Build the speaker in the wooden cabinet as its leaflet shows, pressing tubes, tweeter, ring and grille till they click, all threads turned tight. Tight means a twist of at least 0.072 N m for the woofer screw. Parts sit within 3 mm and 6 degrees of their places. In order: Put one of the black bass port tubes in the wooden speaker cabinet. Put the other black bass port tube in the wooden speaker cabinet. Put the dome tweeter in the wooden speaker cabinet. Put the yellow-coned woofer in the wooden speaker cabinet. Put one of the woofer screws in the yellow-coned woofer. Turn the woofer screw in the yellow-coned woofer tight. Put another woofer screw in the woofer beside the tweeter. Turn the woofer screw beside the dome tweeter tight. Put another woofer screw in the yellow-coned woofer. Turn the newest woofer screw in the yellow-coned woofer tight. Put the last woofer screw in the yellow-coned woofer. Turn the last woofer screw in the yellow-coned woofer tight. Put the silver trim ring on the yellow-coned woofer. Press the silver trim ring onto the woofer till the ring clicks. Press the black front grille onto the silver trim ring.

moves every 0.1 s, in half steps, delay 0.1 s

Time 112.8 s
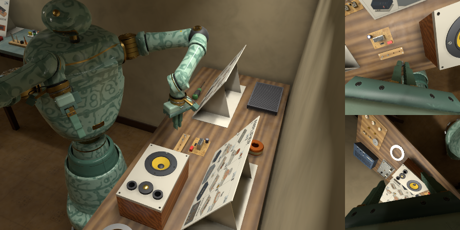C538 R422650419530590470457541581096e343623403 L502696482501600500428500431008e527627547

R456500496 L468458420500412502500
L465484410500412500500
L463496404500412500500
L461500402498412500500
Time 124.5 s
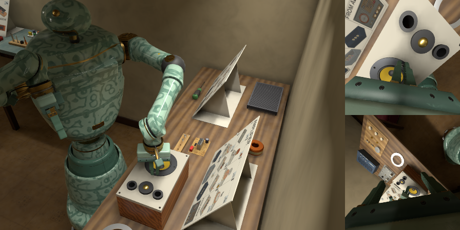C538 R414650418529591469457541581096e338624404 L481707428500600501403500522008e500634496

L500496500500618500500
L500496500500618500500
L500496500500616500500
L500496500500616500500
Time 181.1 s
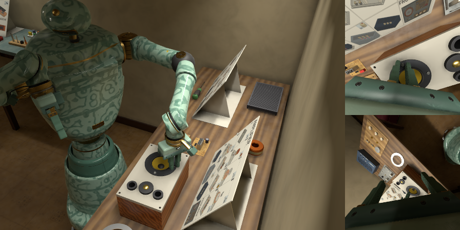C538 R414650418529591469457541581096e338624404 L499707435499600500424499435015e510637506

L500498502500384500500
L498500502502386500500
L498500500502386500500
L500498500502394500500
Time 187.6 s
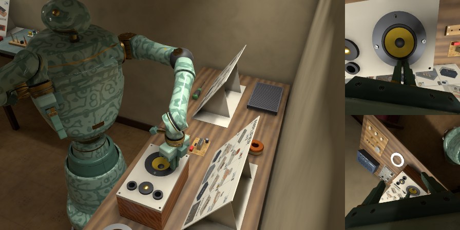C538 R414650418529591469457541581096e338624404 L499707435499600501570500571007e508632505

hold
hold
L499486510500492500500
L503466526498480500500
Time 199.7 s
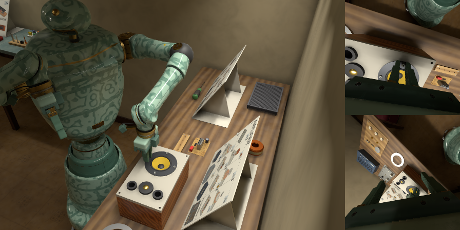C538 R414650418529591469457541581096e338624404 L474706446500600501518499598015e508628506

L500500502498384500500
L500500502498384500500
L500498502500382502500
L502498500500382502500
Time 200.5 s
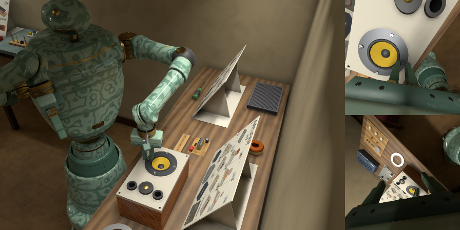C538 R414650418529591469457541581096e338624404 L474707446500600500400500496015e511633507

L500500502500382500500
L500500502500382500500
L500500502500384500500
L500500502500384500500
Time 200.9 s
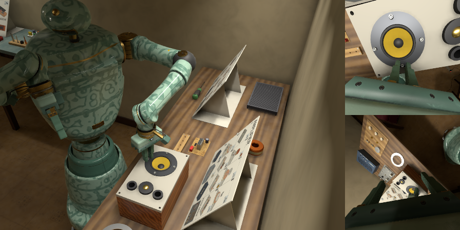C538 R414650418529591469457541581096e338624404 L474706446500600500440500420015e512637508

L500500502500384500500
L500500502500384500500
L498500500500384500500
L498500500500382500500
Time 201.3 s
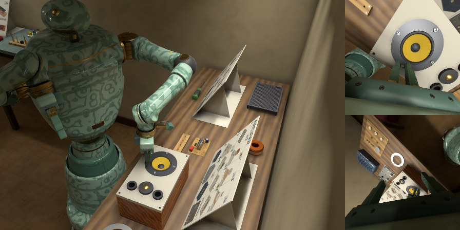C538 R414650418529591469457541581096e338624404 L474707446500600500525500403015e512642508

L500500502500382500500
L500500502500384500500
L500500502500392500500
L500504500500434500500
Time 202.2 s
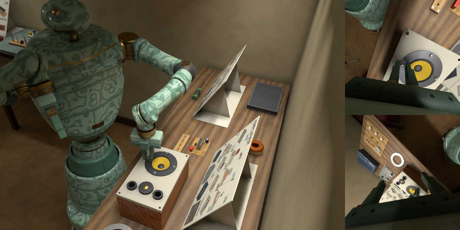C538 R414650419529591469457541581096e338624404 L474707446500600500597500477015e512648509

hold
L500498500500500500500
hold
L500498500500508500500
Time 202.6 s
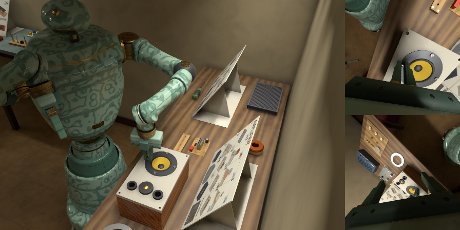C538 R414650418529591469457541581096e338624404 L474706446500600500597500477008e512648509

L500498500500550500500
L500498500500594500500
L498498500500614500500
L498496500500616500500
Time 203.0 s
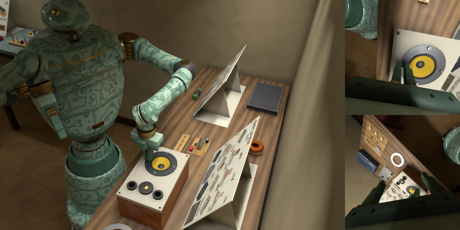C538 R414650418529591469457541581096e338624404 L474707446500600501575501434008e512644508

L498496500498616500500
L498496500498618500500
L498496500500618500500
L498496500500616500500
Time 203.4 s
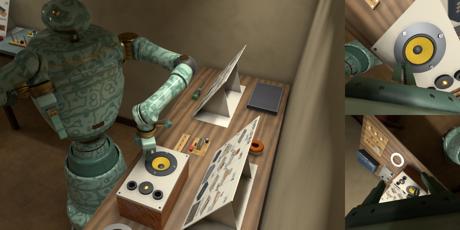C538 R414650418529591469457541581096e338624404 L474707446500600500496500400008e512639508

L498496500500616500500
L498496500500618500500
L498496500498618500500
L498496500498616500500
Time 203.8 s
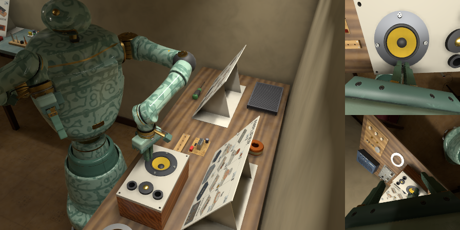C538 R414650418529591469457541581096e338624404 L474707446500600501419500441008e511635507

L498496500500616500500
L498496500500616500500
L498496500500616500500
L498496500498618500500
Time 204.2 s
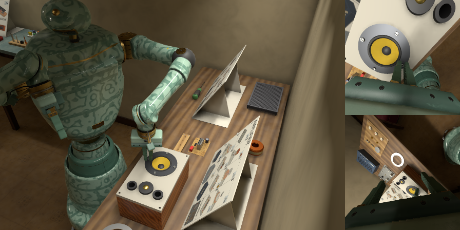C538 R414650418529591469457541581096e338624404 L474707446500600501403500525008e510631507

L498496500498618500500
L498496498500616500500
L498496498500616498500
L498496498498616500500
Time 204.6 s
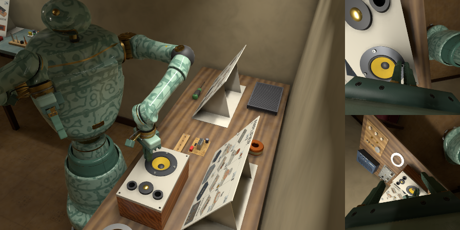C538 R414650419529591469457541581096e338624404 L474707446500600501459499591008e509628506

L498496498498618500500
L498496498500618500500
L498496498500616500500
L498496498498616500500
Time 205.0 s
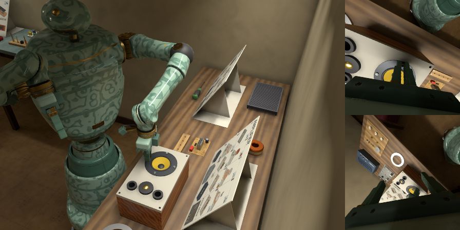C538 R414650419529591469457541581096e338624404 L474707446500600501546499589008e508626506

L498496496498618500500
L498496496498610500500
L498496496498568500500
L498496496498514500510
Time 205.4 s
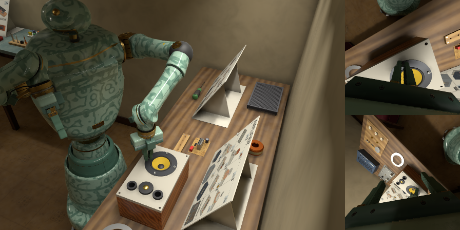C538 R414650419529591469457541581096e338624404 L474707446500600501596500527008e508625506

L498496496498454500507
L500498498500406500500
L500500502500386500500
L500500502500382500500
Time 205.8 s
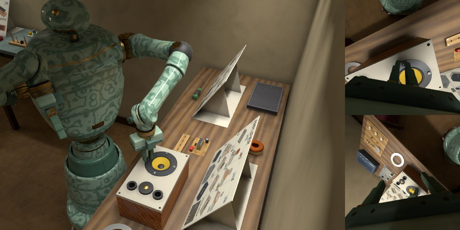C538 R414650418529591469457541581096e338624404 L474707445500600501576500565015e508626505

L500498502500382502500
L500498502500382502500
L500500502500384500500
L500500502500384500500
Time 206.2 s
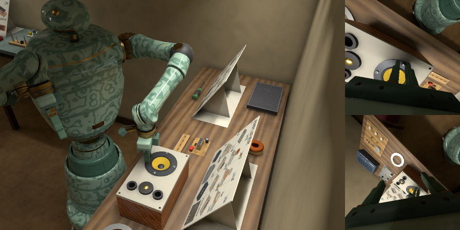C538 R414650418529591469457541581096e338624404 L474707446500600501496499600015e509628506

L500500502500384500500
L500500502500384500500
L500498500500382500500
L500498500500382500500
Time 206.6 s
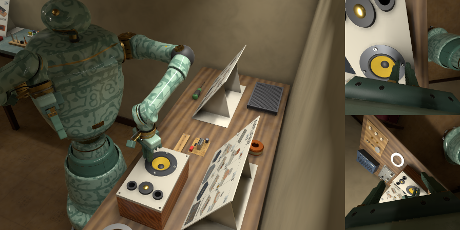C538 R414650418529591469457541581096e338624404 L474707446500600501420499560015e510630506

L500500502500384500500
L500500502500384500500
L500500502500382500500
L500498500500384500500
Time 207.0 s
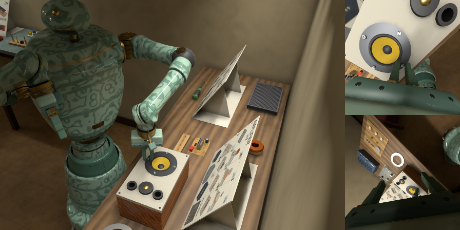C538 R414650418529591469457541581096e338624404 L474707446500600500403500474015e511634507

L500498502500384500500
L498500502500382500500
L500500502500384500500
L500500500500384500500
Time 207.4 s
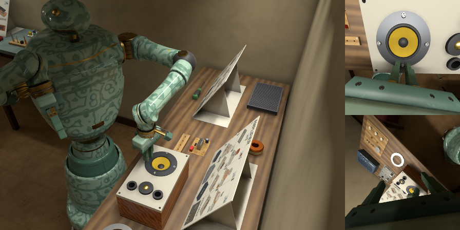C538 R414650418529591469457541581096e338624404 L474706446500600500460500409015e512638508

L500500500500384500500
L500500502502384500500e502528500
L500498502502382500500
L500500502500382500500
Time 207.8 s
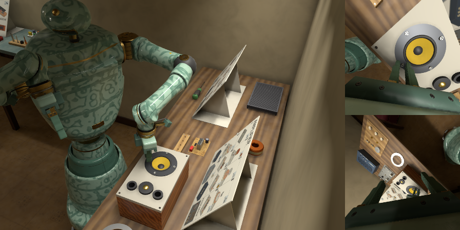C538 R414650418529591469457541581096e338624404 L474706446500600501546501411015e512643508

L498500502500384498500
L498500502500392500500
L500500500500434500500
L500500500500478500500
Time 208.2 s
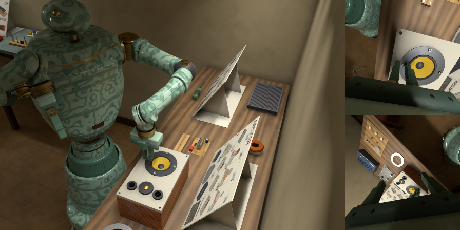C538 R414650418529591469457541581096e338624404 L474706446500600500596500473015e512648509

hold
L498498502500500500500
L500498502
L500498500500500500485
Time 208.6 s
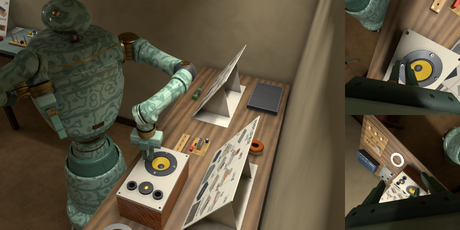C538 R414650418529591469457541581096e338624404 L474706446500600500597500477015e512648508

hold
hold
hold
L500500502500510500500
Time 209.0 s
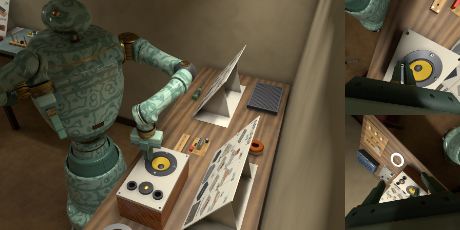C538 R414650418529591469457541581096e338624404 L474706446500600501597500477008e512648508

L500500500500550500500
L500500500500594500500
L500498500500612500500
L500498500500616500500
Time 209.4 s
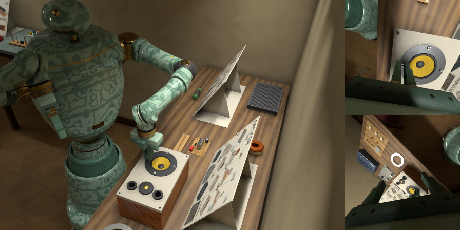C538 R414650419529591469457541581096e338624404 L474706446500600501575501434008e512644508

L500498500500616500500
L500498500498616500500
L498498500498616500500
L498498500500618500500
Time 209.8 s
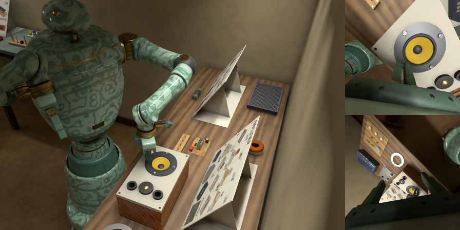C538 R414650418529591469457541581096e338624404 L474706446499600500496500400008e512639508

L498498500500618498500
L498498500498616500500
L498498500498616500500
L498498500500616500500
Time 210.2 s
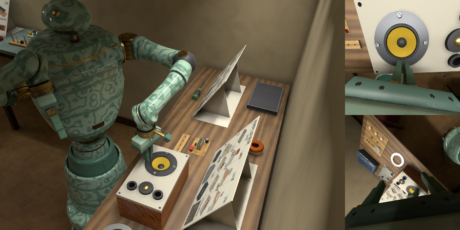C538 R414650418529591469457541581096e338624404 L474707446500600500420500440008e511635507

L498498500500616500500
L498498500500618500500
L498498500500618500500
L498498500498616500500
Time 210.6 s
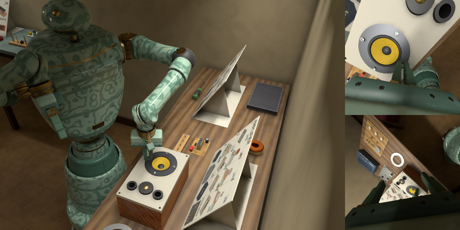C538 R414650418529591469457541581096e338624404 L474707446500600501403500526008e510631506

L498498500498616500500
L498498498500616500500
L498496498500618500500
L498496498500618500500
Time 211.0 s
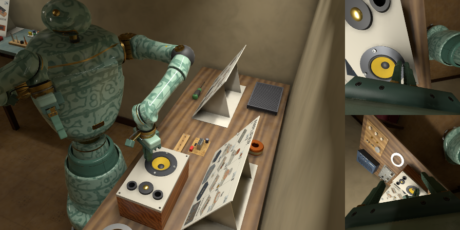C538 R414650419529591469457541581096e338624404 L474707446500600501459499591008e509628506

L498496498498616500500
L498496498498616500500
L498496498498616500500
L498496498500616500500
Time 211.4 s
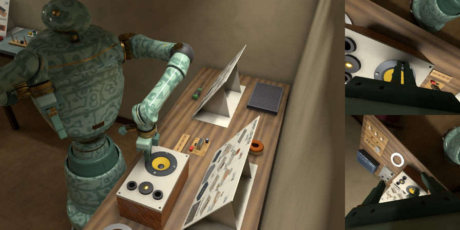C538 R414650419529591469457541581096e338624404 L474707446500600501546500589008e508626506

L498496498500618498500
L498496498498610498500
L498496498498568500500
L498496498500514500510
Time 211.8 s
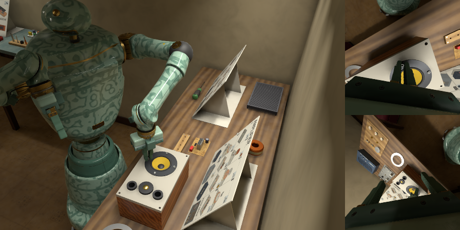C538 R414650418529591469457541581096e338624404 L474707446500600501596499527008e508625506

L498496498500454500507
L498496498498406502500
L500500500498384502500
L502500502500382500500
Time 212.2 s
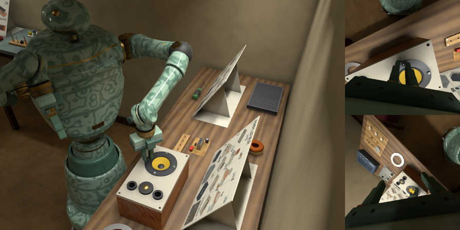C538 R414650418529591469457541581096e338624404 L474706446500600500576500565015e508626506

L500500502500384500500
L498500500500384502500
L500500500500382502500
L502498502500382500500
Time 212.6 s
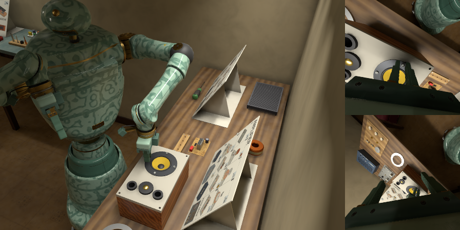C538 R414650418529591469457541581096e338624404 L474707446500600500496500600015e509628506

L500498502500384500500
L500500502500384500500
L500500502500382500500
L500498500500382500500
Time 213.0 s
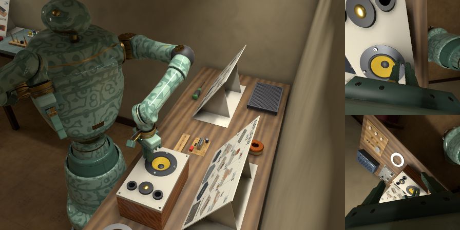C538 R414650418529591469457541581096e338624404 L474707446500600501420500559015e510631507

L498498502500384500500
L498500502500384500500
L500500502500384500500
L500500500500384500500
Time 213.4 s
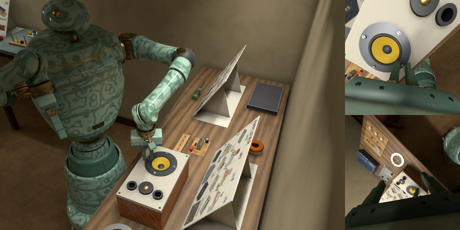C538 R414650418529591469457541581096e338624404 L474706446500600501403500474015e511634507

L500500500500384500500
L500498500500382500500
L500498502500382500500
L500500502500384500500
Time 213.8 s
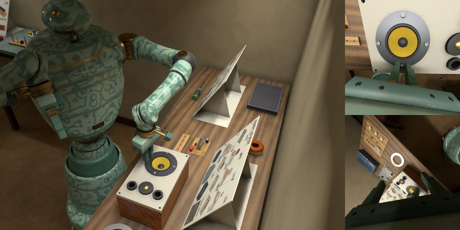C538 R414650418529591469457541581096e338624404 L474706446500600500460500408015e512638508

L500500502500384500500
L500500502500384500500
L500500502500384500500
L500500500500384500500
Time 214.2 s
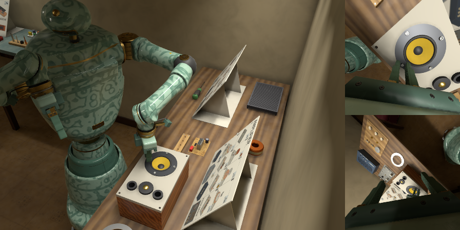C538 R414650418529591469457541581096e338624404 L474706446500600500546500411015e512642508

L500500500500382500500
L500500502500392500500
L500498502500434500500
L500498502500476500500
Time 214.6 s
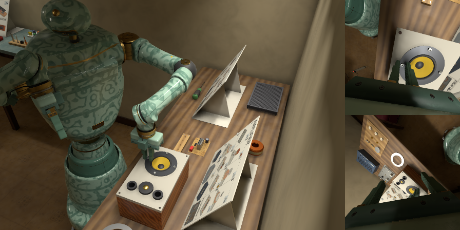C538 R414650418529591469457541581096e338624404 L474706446500600500596500472015e512647509

hold
L498500500
L498500500500502500485
hold
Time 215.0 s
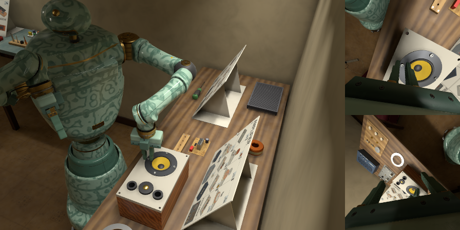C538 R414650418529591469457541581096e338624404 L474706446500600500597500477015e512647509

hold
hold
L500498502500508500500
L500498502500550500500
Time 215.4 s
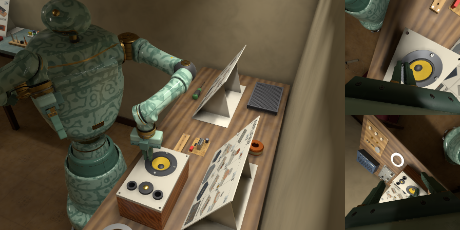C538 R414650418529591469457541581096e338624404 L474706446500600500597500476008e512647509

L500498500500594500500
L500498500500612500500
L500498500500616498500
L500498500500618498500
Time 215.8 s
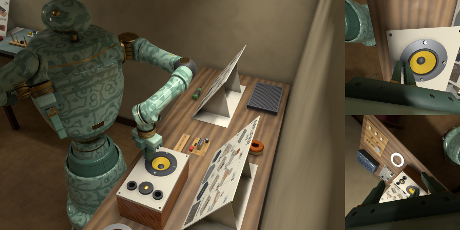C538 R414650418529591469457541581096e338624404 L474706446500600500559500419008e512642508

L500498500500616500500
L500498500500616500500
L500498500498618500500
L500498500498618500500
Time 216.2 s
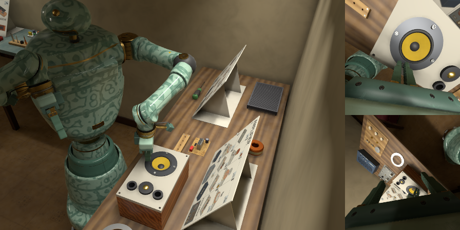C538 R414650418529591469457541581096e338624404 L474707446500600501474501403008e512637508

L500498500498616498500
L498498500500616498500
L498498500500616500500
L498496500500616500500
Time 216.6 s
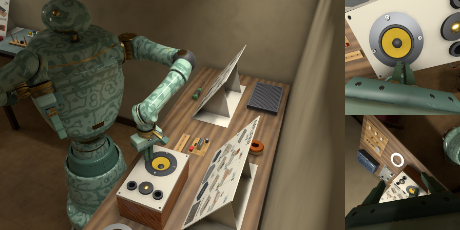C538 R414650418529591469457541581096e338624404 L474707446500600501408500460008e511633507

L498496500498616500500
L498496498498618500500
L498496498500618500500
L498496498500616500500
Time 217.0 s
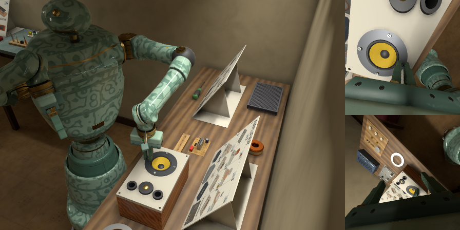C538 R414650419529591469457541581096e338624404 L474707446500600500412500547008e510630506

L498496498498616500500
L498496498498618500500
L498496498500618500500
L498496498500616500500
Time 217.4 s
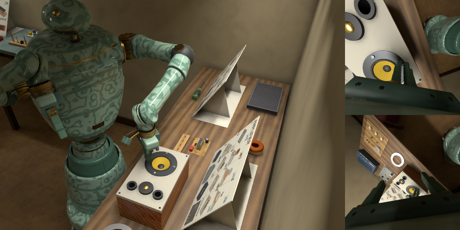C538 R414650419529591469457541581096e338624404 L474707446500600501481499598008e509628506

L498496498498616500500
L498496498498616500500
L498496498498616500500
L498496498498618500500
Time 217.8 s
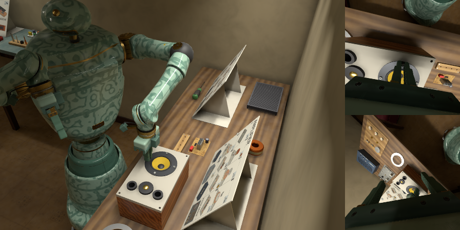C538 R414650418529591469457541581096e338624404 L474707446500600501564500577008e508626506

L498496498498610500500
L498496498500568500500
L498496498500514498510
L498496498498454500507
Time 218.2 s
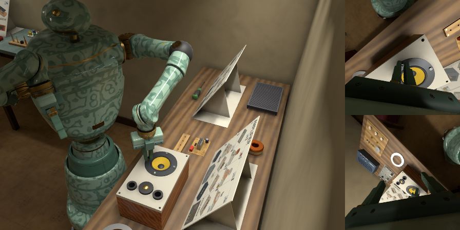C538 R414650418529591469457541581096e338624404 L474707446500600501597500524010e507625505

L498498500498408500500
L500500502500388500500
L500500502500384502500
L500498500500384502500
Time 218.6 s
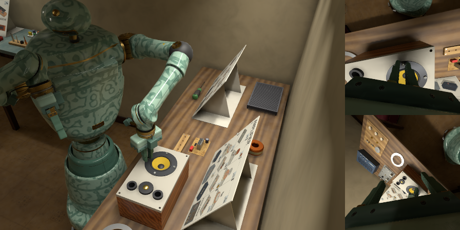C538 R414650418529591469457541581096e338624404 L474707446500600500560500580015e508626506

L500498502500384500500
L500500502500386500500
L500500502500386500500
L500498500500384500500
